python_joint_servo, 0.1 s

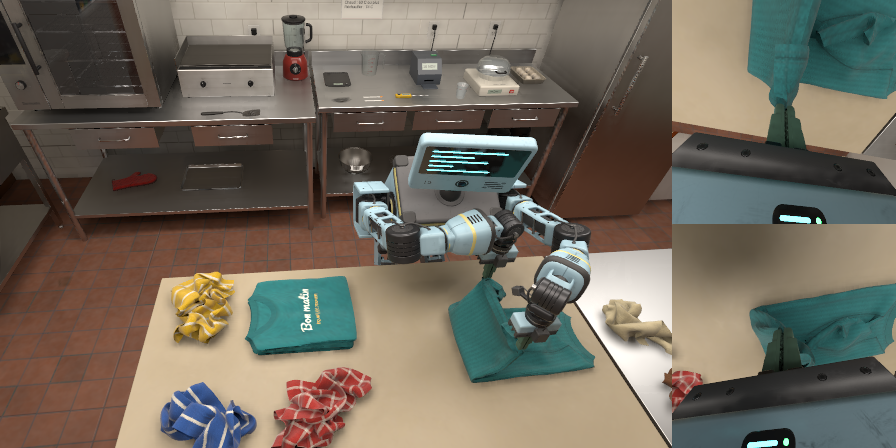R joints 144 -1 -84 97 113 -93 99, 360 88 1021, 1 0 -100, -1 100 0, 2. L joints 141 11 -96 58 -73 98 -133, 617 84 1023, 1 0 -100, 0 100 0, 2. Torso joints 339. Base. Camera 1174 -519 2004, -74 10 -67, 11 99 3
right.servo_j([2.521, -0.010, -1.464, 1.690, 1.970, -1.620, 1.720])
right.gripper.move(0.002)
left.servo_j([2.458, 0.195, -1.667, 1.015, -1.279, 1.713, -2.318])
left.gripper.move(0.002)
torso.move(0.339)
base.move(0.000, 0.000, 0.000)

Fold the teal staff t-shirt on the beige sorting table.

right.servo_j([2.521, -0.008, -1.463, 1.693, 1.971, -1.620, 1.721])
right.gripper.move(0.000)
left.servo_j([2.459, 0.194, -1.667, 1.017, -1.280, 1.712, -2.316])
left.gripper.move(0.000)
base.move(0.000, 0.034, -0.001)
